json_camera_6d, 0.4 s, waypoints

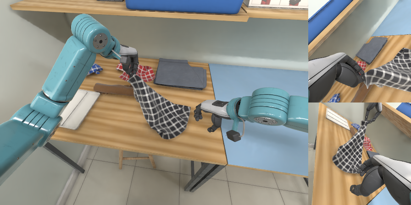R 184 76 508, 0 66 75, -53 -64 56, 41, tips 15 19 124, 21 75 125, 4 75 125. L -87 -115 541, 2 62 78, -43 72 -55, 0, tips 16 -42 122, 21 -56 125, 4 -55 124. Base. Head 9 49. Camera 1324, 0 -66 -75
{"right": {"position": [0.184, 0.076, 0.508], "rotation": [-0.851, 0.396, -0.346, -0.525, -0.643, 0.558], "gripper": 0.041, "thumb": [0.015, 0.019, 0.124], "index": [0.021, 0.075, 0.125], "middle": [0.004, 0.075, 0.125]}, "left": {"position": [-0.087, -0.115, 0.541], "rotation": [0.904, 0.322, -0.282, -0.427, 0.716, -0.552], "gripper": 0.000, "thumb": [0.016, -0.042, 0.122], "index": [0.021, -0.056, 0.125], "middle": [0.004, -0.055, 0.124]}, "base": [0.000, 0.000, 0.000], "head": [0.151, 0.851]}

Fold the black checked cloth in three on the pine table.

{"right": {"position": [0.184, 0.076, 0.508], "rotation": [-0.851, 0.395, -0.346, -0.525, -0.643, 0.558], "gripper": 0.042, "thumb": [0.015, 0.019, 0.124], "index": [0.021, 0.076, 0.125], "middle": [0.004, 0.075, 0.125]}, "left": {"position": [-0.084, -0.140, 0.489], "rotation": [0.904, 0.322, -0.282, -0.423, 0.775, -0.469], "gripper": 0.000, "thumb": [0.017, -0.056, 0.117], "index": [0.020, -0.046, 0.120], "middle": [0.004, -0.052, 0.122]}, "base": [0.001, 0.000, 0.000], "head": [0.152, 0.851]}
